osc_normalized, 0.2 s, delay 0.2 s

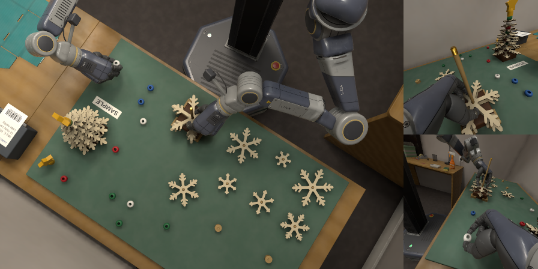R 378 -307 64, -40 13 -91, 23 97 4, 8, tips 15 29 124, 15 60 125, 7 44 71, -10 41 63, -21 39 57. L 427 -9 76, -1 -43 -90, -99 12 -4, 15, tips 15 -25 125, 15 -67 126, 7 -44 68, -10 -41 61, -22 -40 55. Base. Camera 582 96 1173, -11 -5 -99, -44 90 0

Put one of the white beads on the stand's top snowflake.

[0.056, 0.215, 0.175, 0.000, 0.000, 0.000, 1.00, 0.006, 0.005, 0.001, 0.000, 0.000, 0.000, 0.000, 0.000, 0.000, 0.000, 0.000, 0.000, -0.003, 0.006, -0.003, -0.005, 0.001, 0.001, 0.000, 0.000, 0.000, 0.56, -0.001, 0.021, 0.001, 0.000, -0.019, 0.001, 0.000, 0.000, 0.000, 0.000, 0.000, 0.000, 0.000, 0.000, 0.000, 0.000, 0.000, 0.000]
